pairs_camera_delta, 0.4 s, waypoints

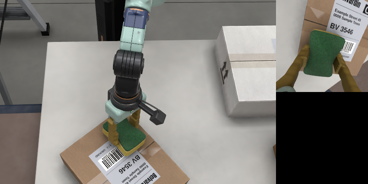R -34 95 837, -7 67 74, -72 48 -50, 50. Camera 878, 5 -48 -87

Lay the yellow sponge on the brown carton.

position x=+0 y=+1 z=+1 grip=+23
